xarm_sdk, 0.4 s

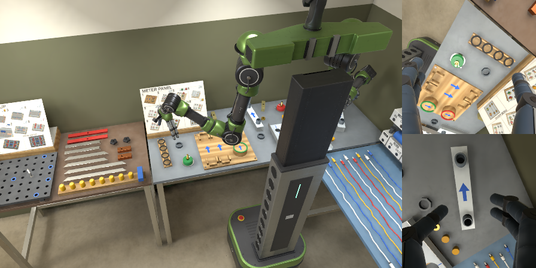R 410 -648 203, 15 -20 -97, -47 -88 11, 63, tips 0 -40 145, 12 39 147, -12 40 147. L 290 581 300, -1 0 -100, 88 47 -1, 126, tips 0 75 145, 12 -74 147, -12 -74 147. Base. Camera -971 682 1423, 71 -17 -68, -24 -97 -2
right.set_servo_cartesian([410.4, -648.3, 203.3, 173.7, -13.3, -26.5])
right.set_gripper_position(421)
right.move_thumb(0.0, -40.3, 145.2)
right.move_index(11.5, 39.0, 146.8)
right.move_middle(-11.5, 39.6, 146.8)
left.set_servo_cartesian([290.0, 581.1, 300.1, -179.7, -0.3, 118.1])
left.set_gripper_position(850)
left.move_thumb(0.0, 75.2, 145.4)
left.move_index(11.5, -74.1, 146.5)
left.move_middle(-11.5, -74.1, 146.5)
base.move(0.0, 0.0, 0.0)

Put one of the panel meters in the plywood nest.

right.set_servo_cartesian([407.1, -646.5, 205.8, 173.7, -13.4, -26.5])
right.set_gripper_position(426)
right.move_thumb(0.0, -40.6, 145.2)
right.move_index(11.5, 39.7, 147.1)
right.move_middle(-11.5, 39.7, 147.1)
left.set_servo_cartesian([286.4, 583.0, 300.0, -179.7, -0.2, 118.1])
base.move(16.9, -11.0, 0.0)
